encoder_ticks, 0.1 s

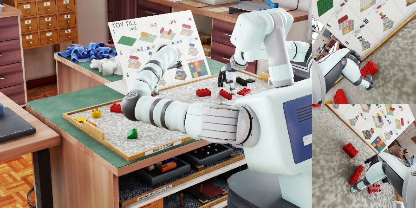R joints 98 72 -57 127 102 -116 123, 553 -177 44, 0 0 -100, 98 -17 0, 54, tips 13 -6 104, 13 84 105, 5 36 62. L joints 97 40 -49 85 83 -115 101, 695 83 32, 0 0 -100, -99 -14 0, 30, tips 13 -10 91, 13 -68 92, 5 -37 62. Torso joints 76. Camera -785 1135 723, 75 -55 -37, -59 -81 1
3164,2870,1404,3489,3209,730,3447,54,13,-6,104,13,84,105,5,36,62,3157,2500,1493,3011,2996,736,3199,30,13,-10,91,13,-68,92,5,-37,62,76

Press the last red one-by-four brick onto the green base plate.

3169,2867,1399,3485,3213,724,3451,54,13,-5,105,13,85,105,5,36,62,3157,2500,1494,3011,2995,736,3199,30,13,-9,91,13,-68,92,5,-37,63,76
